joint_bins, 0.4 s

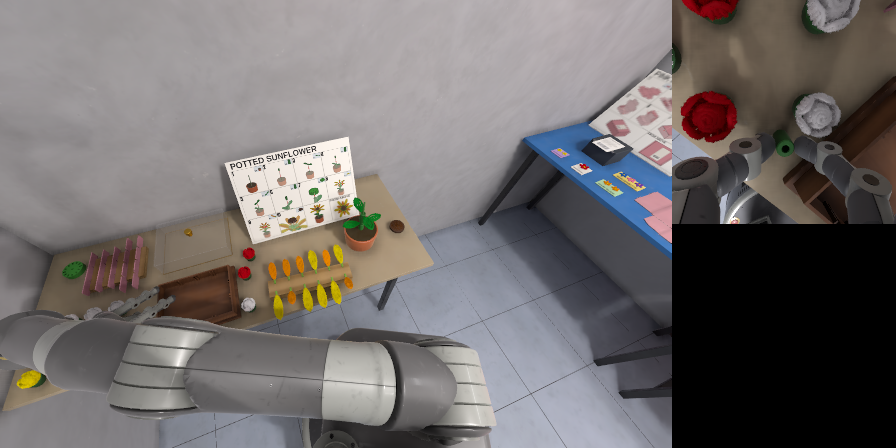R joints -94 67 -10 51 -24 72 91, 124 743 34, 22 2 -98, 92 -32 20, 17, tips 0 -21 176, 30 125 157, 0 20 178, -30 125 157. Torso joints 701. Base. Camera 13 164 811, 58 6 -81, 10 -99 0

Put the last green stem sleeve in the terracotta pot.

128 126 128 130 128 129 127 0 128 133 126 128 121 134 128 120 125 128 122 133 128 128 128 128
